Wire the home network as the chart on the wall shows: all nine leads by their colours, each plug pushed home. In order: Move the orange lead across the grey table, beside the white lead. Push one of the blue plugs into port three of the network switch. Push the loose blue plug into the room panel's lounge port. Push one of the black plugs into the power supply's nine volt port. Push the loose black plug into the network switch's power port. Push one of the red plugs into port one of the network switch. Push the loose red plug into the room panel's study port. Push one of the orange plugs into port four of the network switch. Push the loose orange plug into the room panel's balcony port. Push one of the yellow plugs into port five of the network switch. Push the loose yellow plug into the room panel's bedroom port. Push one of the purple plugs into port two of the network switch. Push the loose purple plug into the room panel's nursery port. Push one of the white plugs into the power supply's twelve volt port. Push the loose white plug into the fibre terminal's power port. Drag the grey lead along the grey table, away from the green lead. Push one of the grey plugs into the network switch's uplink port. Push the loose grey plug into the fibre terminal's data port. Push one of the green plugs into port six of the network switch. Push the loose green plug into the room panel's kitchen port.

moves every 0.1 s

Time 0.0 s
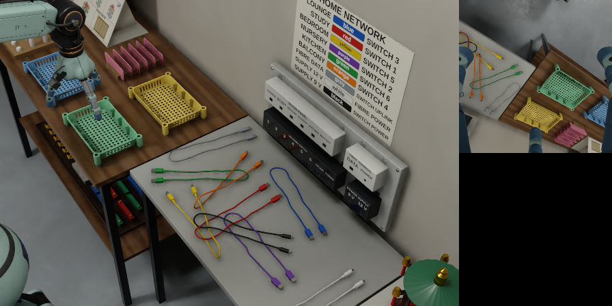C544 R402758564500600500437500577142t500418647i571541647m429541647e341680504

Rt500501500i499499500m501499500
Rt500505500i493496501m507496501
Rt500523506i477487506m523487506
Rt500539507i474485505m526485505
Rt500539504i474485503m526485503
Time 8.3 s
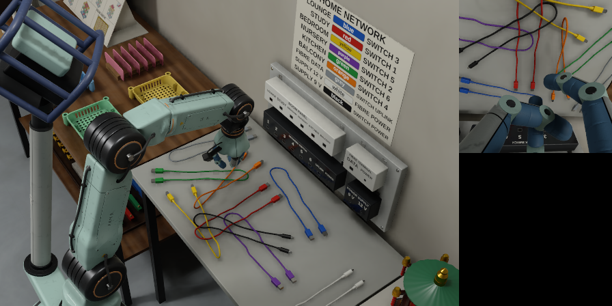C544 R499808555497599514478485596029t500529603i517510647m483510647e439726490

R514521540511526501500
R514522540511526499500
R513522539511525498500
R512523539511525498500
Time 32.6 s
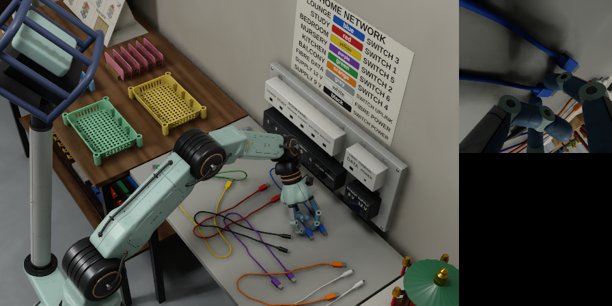C544 R555862544529581450540442429030t500529602i517510647m482510647e480770525

Ri480489489m520489490
Ri479488486m522488486
Ri478491485m523491485
Ri476495485
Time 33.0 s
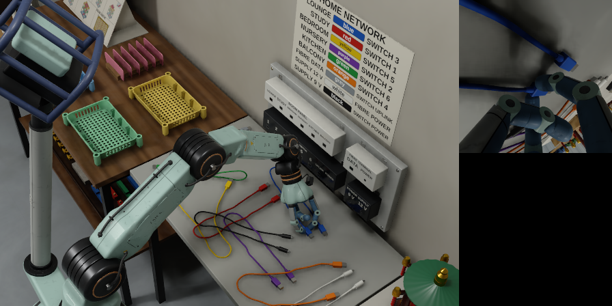C544 R555862544529581450540442429020t500529602i512501644m487503645e480770525

Rm523494486
hold
hold
R500491499
R499478498
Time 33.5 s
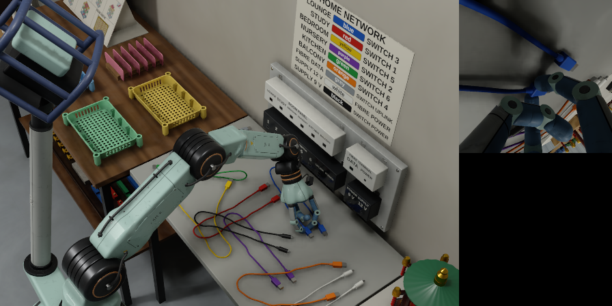C544 R555860544529581449540442429020t500529602i512501643m487502644e479769525

R498464497500497500500
R498456497501493501500
R495449499501486501500
R493446501501479501500
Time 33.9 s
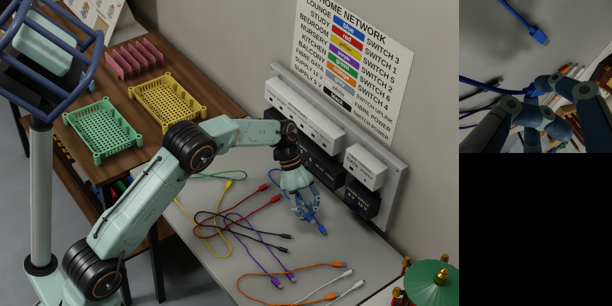C544 R554845543532582453546443432020t500529602i512501643m487501644e473756519

R491448503501475502500
R491451505502473503500
R490455506502472503500
R490459507501473503500
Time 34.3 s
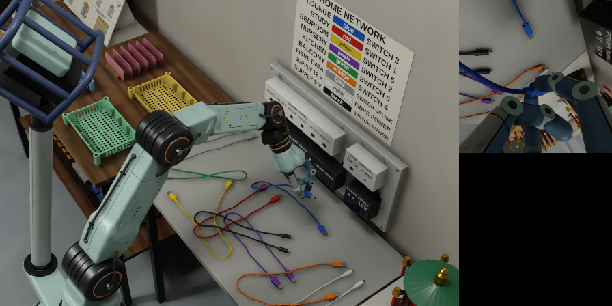C544 R550821545546584473572446457020t500529602i512501643m487501644e460740508

R490459509501472503500
R490460509501472503500
R491461509500472503500
R491460510500472503500
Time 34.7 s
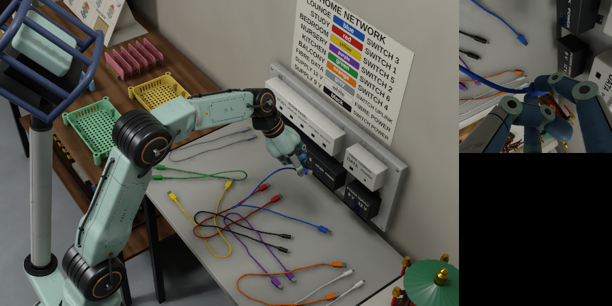C544 R545803550550586495586450491020t500529602i512500643m487501644e450732498

R491460510500473503500
R491458511500472503500
R490454511499472503500
R491451510499473501500
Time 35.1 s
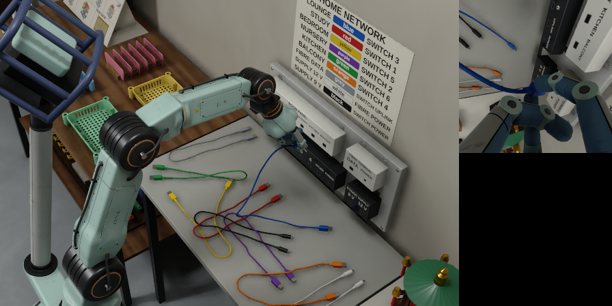C544 R541784555545588514584453527020t500528602i512500643m487501644e445729493

R491447510500477500500
R490447508500482500500
R490446507502489498500
R489447505503495495500
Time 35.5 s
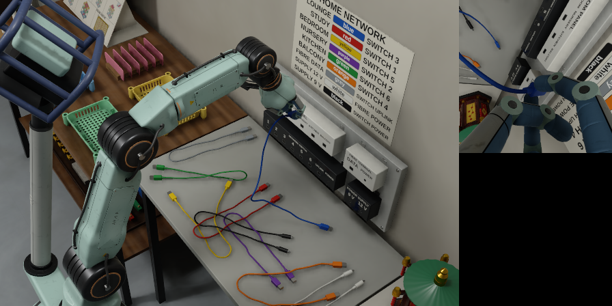C544 R536761559540587527573452549020t500529602i511500643m487501644e444728492

R488446503504499494500
R488445501505500493500
R488447498505500492500
R488446495506500492500
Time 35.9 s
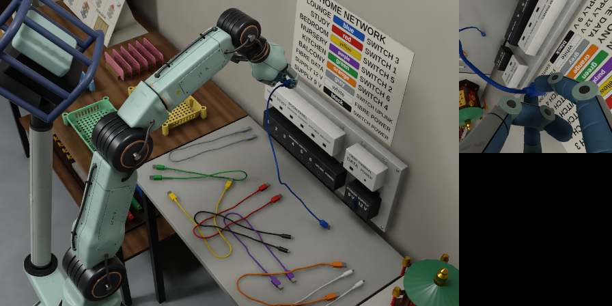C544 R531737559549581533566441546020t500529602i511500643m487501644e441727491

R487447493506500492500
R487447491507500491500
R487453490506500491500
R488457490506500491500
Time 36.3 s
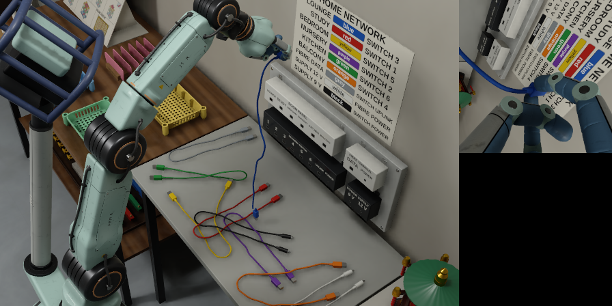C544 R525714556559570540558429540020t500529602i511500643m487501644e438726488

R490467491505500493500
R493477493503500495500
R497488497502500497500
R499496500
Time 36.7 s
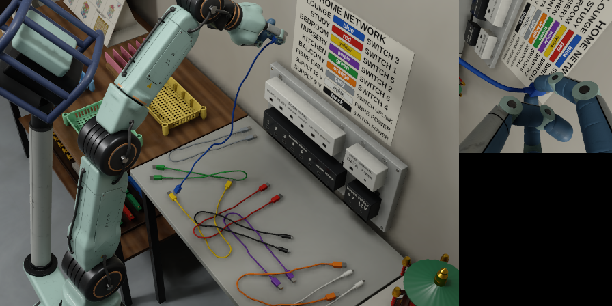C544 R522703553564563544552422536020t500529602i512500643m487501644e436725486

hold
hold
hold
hold
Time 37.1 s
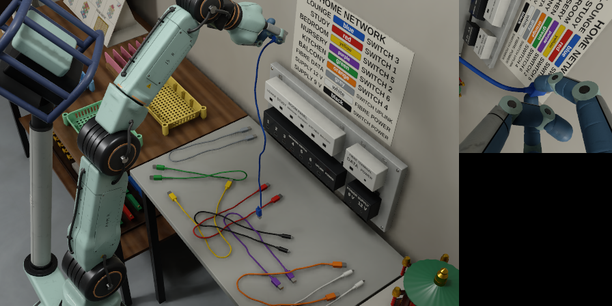C544 R522703553564563544552422536020t500528602i511500643m487501644e436725486

hold
hold
hold
hold
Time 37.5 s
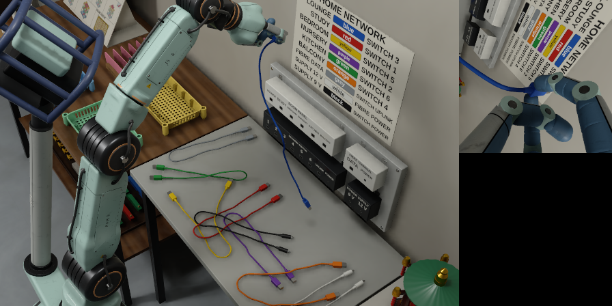C544 R522703553564563544552422536020t500529602i511500643m487501644e436725486

hold
hold
hold
hold
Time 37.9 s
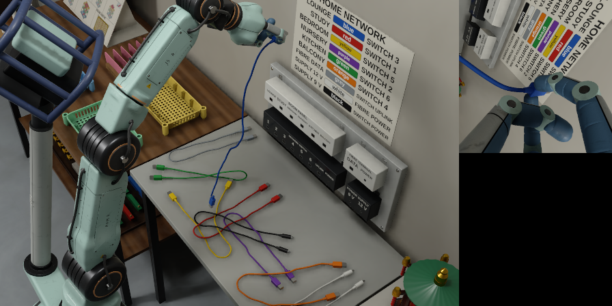C544 R522703553564563544552422536020t500529602i511500643m487501644e436725486

hold
hold
hold
hold
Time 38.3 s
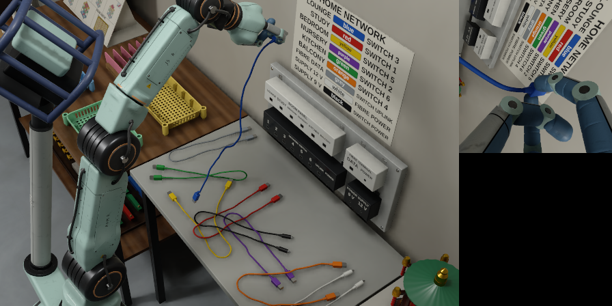C544 R522703553564563544552422536020t500528602i511500643m487501644e436725486

hold
hold
hold
hold
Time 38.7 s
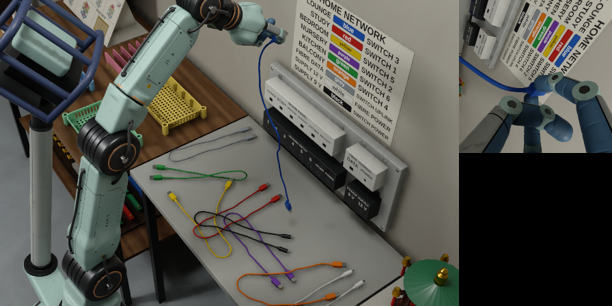C544 R522703553564563544552422536020t500529602i511500643m487501644e436725486

hold
hold
hold
hold
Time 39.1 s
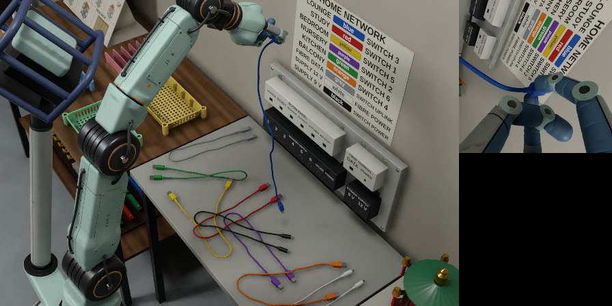C544 R522703553564563544552422536020t500528602i511500643m487501644e436725486

hold
hold
hold
hold
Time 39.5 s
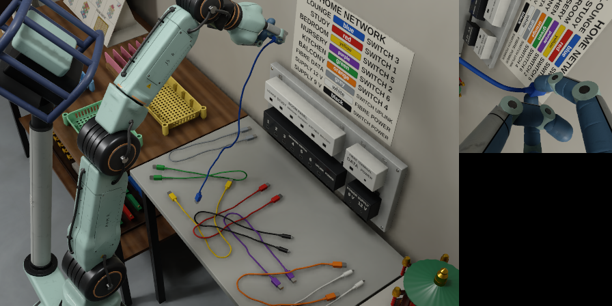C544 R522703553564563544552422536020t500529602i511500643m487501644e436725486

hold
hold
hold
hold
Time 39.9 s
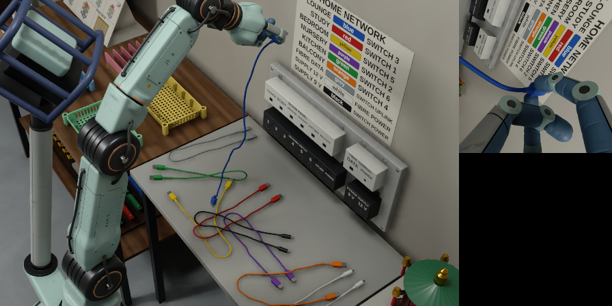C544 R522703553564563544552422536020t500529602i511500643m487501644e436725486

hold
hold
hold
hold
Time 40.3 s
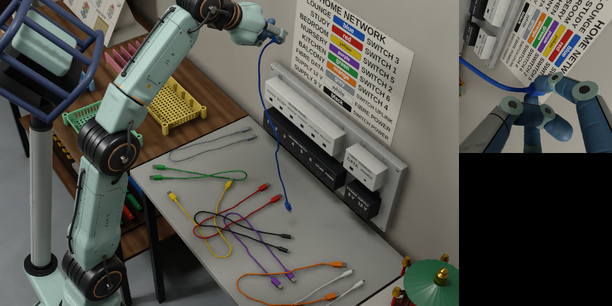C544 R522703553564563544552422536020t500529602i511500643m487501644e436725486

hold
hold
hold
hold
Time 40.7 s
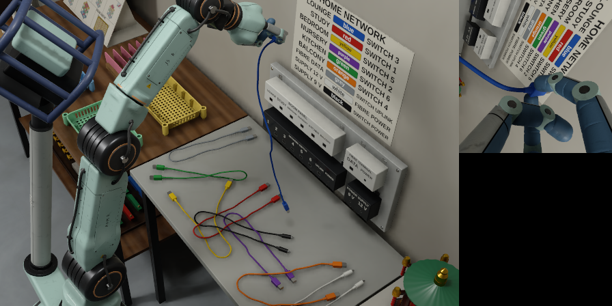C544 R522703553564563544552422536020t500529602i511500643m487501644e436725486

hold
hold
hold
hold
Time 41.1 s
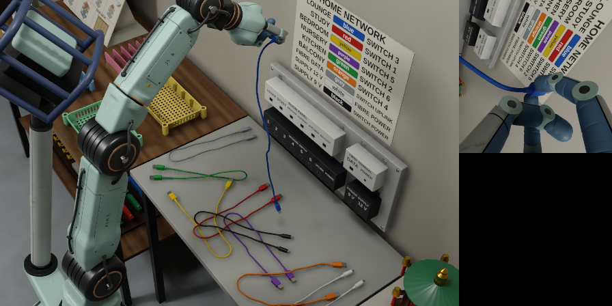C544 R522703553564563544552422536020t500528602i511500643m487501644e436725486

hold
hold
hold
hold
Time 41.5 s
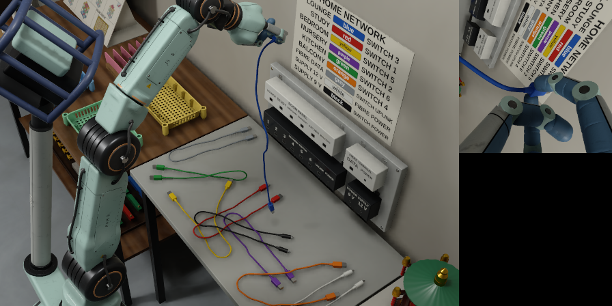C544 R522703553564563544552422536020t500529602i511500643m487501644e436725486

hold
hold
hold
hold
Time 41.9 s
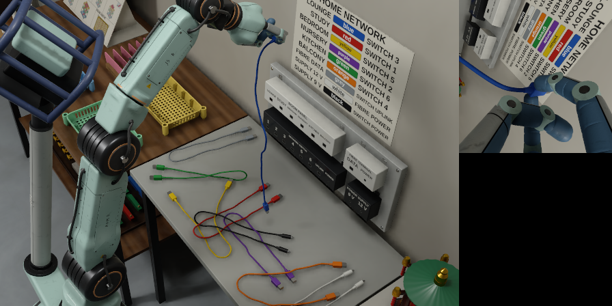C544 R522703553564563544552422536020t500529602i511500643m487501644e436725486

hold
hold
hold
hold
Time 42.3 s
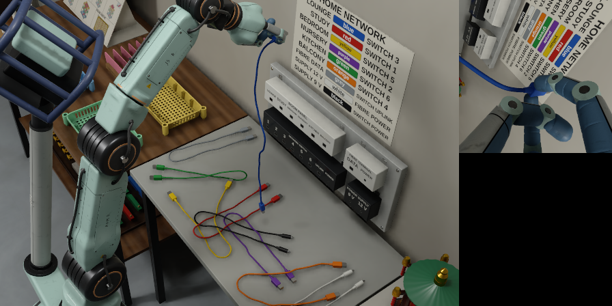C544 R522703553564563544552422536020t500528602i511500643m487501644e436725486

hold
hold
hold
hold
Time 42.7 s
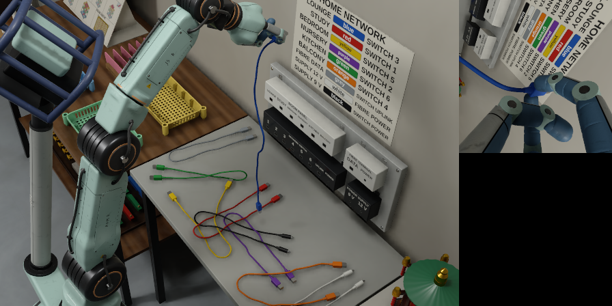C544 R522703553564563544552422536020t500529602i511500643m487501644e436725486

hold
hold
hold
hold
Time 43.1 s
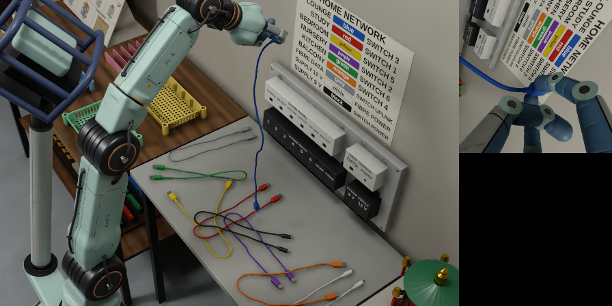C544 R522703553564563544552422536020t500528602i511500643m487501644e436725486

hold
hold
hold
hold
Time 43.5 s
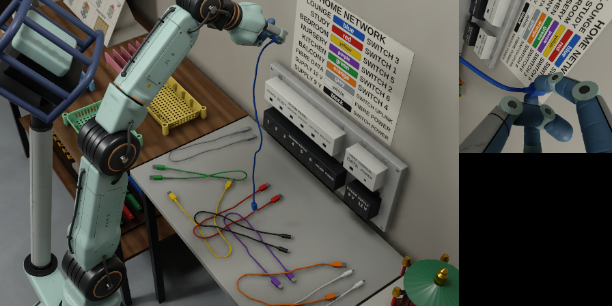C544 R522703553564563544552422536020t500529602i511500643m487501644e436725486

hold
hold
hold
hold
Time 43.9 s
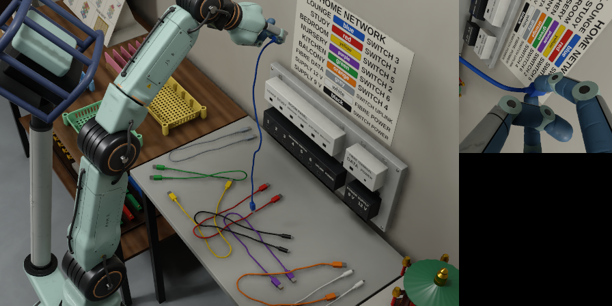C544 R522703553564563544552422536020t500529602i511500643m487501644e436725486

hold
hold
hold
hold
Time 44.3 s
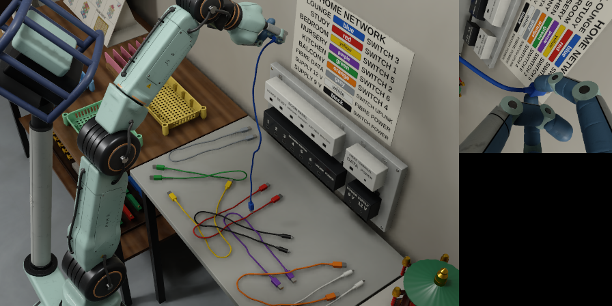C544 R522703553564563544552422536020t500529602i511500643m487501644e436725486

hold
hold
hold
hold
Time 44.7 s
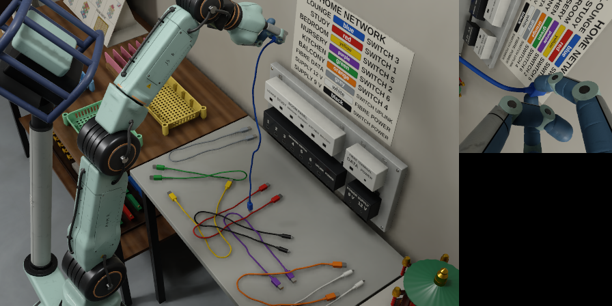C544 R522703553564563544552422536020t500529602i511500643m487501644e436725486

hold
hold
hold
hold
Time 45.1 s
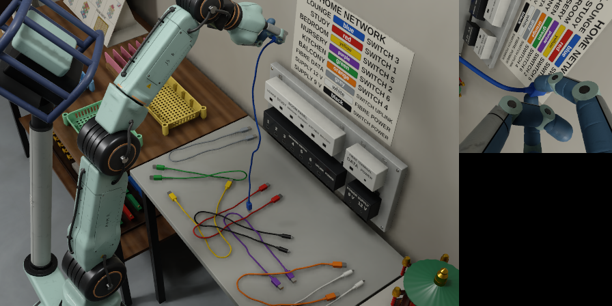C544 R522703553564563544552422536020t500528602i511500643m487501644e436725486

hold
hold
hold
hold
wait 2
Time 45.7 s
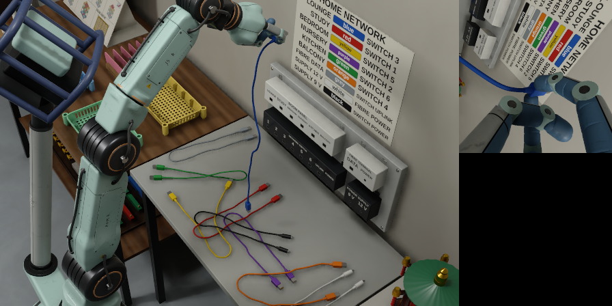C544 R522703553564563544552422536020t500529602i511500643m487501644e436725486

R496503516500497500500
R492507533501494499500
R491509540502492498500
R490508539502492498500
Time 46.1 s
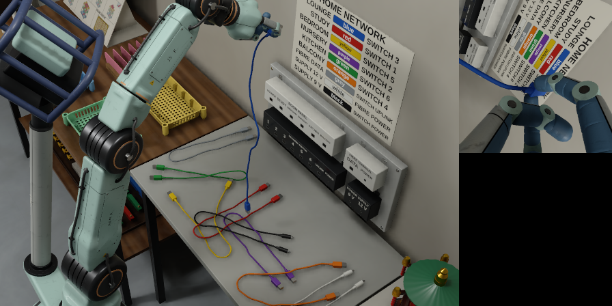C544 R520705562562562548549421538020t500529602i511500643m487501644e437725488

R490507537501493498500
R491508540502493499500
R491507539502492499500
R491507538502492498500
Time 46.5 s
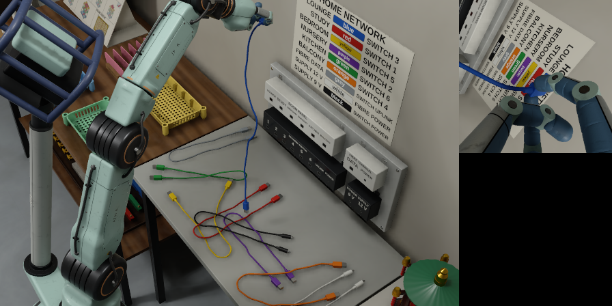C544 R516708582557559557542419542020t500529602i511500643m487501644e439727494

R491508537502493498500
R491508538502493499500
R491507539502492499500
R492507539502492499500
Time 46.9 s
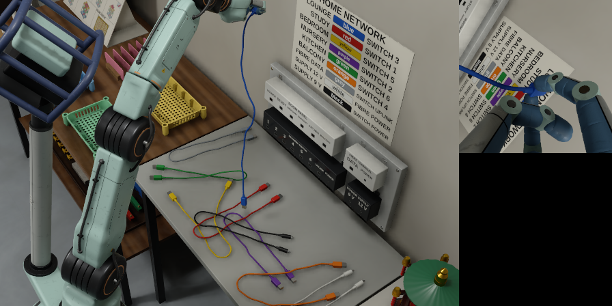C544 R512711596553557563536418544020t500529602i511500643m487501644e442730502

R491508539502492499500
R491510535501493499500
R489516517496494503500
R487523497490495507500
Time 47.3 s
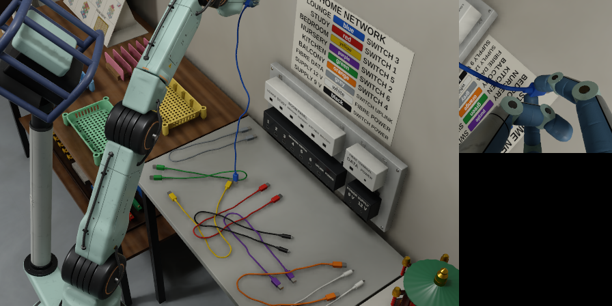C544 R507716612545558568531418548020t500529602i511500643m487501644e445735511

R484530484486495509500
R482536480484495510500
R480539479483495510500
R479540479484495509500
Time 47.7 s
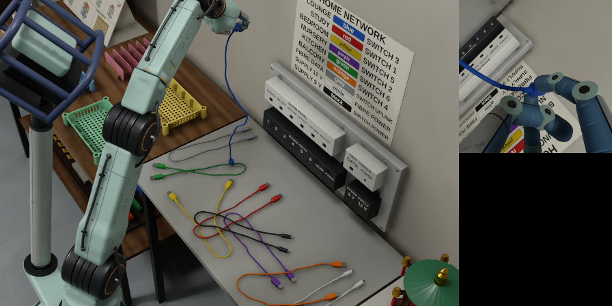C544 R499732604531577556537436567020t500529602i511500643m487501644e444733507

R479540480486496507500
R479541479487496506500
R480542480488497506500
R482542482490498505500
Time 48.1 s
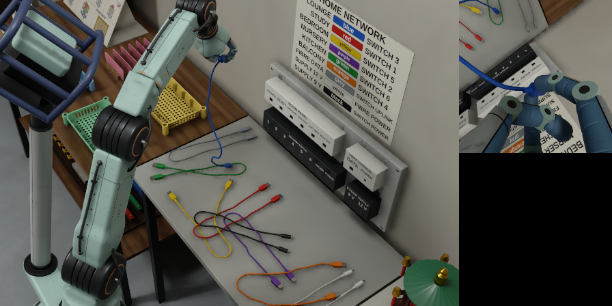C544 R491748596521587544538452579020t500529602i511500643m487501644e440729499

R484543484492499504500
R486545485494500503500
R490547488495502503500
R495548491496504502500
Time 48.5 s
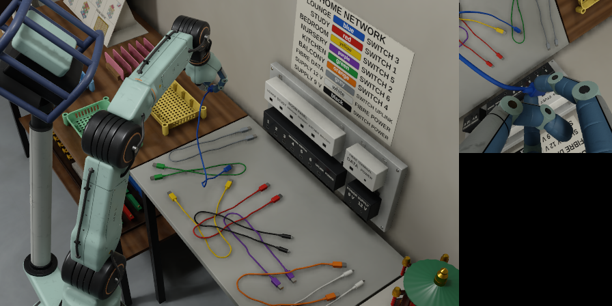C544 R484770588516593533541463584020t500529602i511500643m487501644e437726491

R500549494498506501500
R504550497499507501500
R509549500501508500500
R513548503502509499500
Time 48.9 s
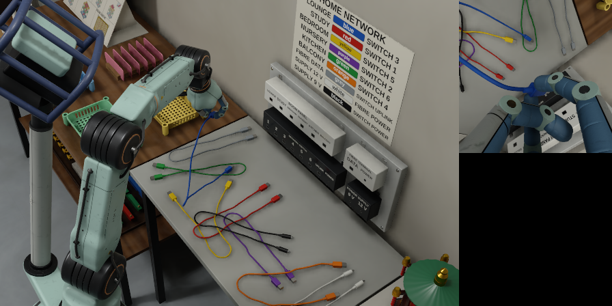C544 R485790587517594530548465580020t500529602i511500643m487501644e437726491

R518546505503511498500
R522543507505511497500
R526540508506511496500
R530538509506512495500
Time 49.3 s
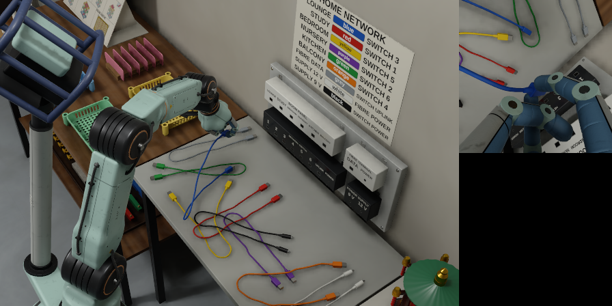C544 R495812590527591532560458568020t500529602i511500643m487501644e440728497

R533536511507512494500
R536533512507512494500
R537529514506510494500
R539527516506509494500
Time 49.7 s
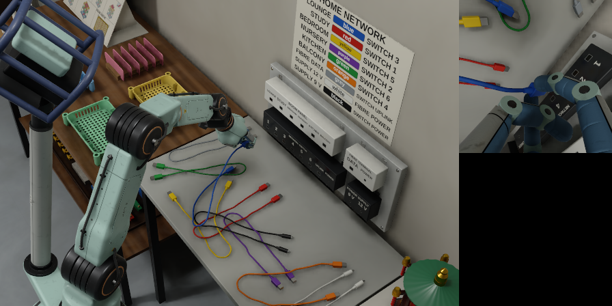C544 R511826595540585534567447553020t500529602i511500643m487501644e447734507

R537524517505507494500
R534520517503505495500
R527515515502503497500
R519510511
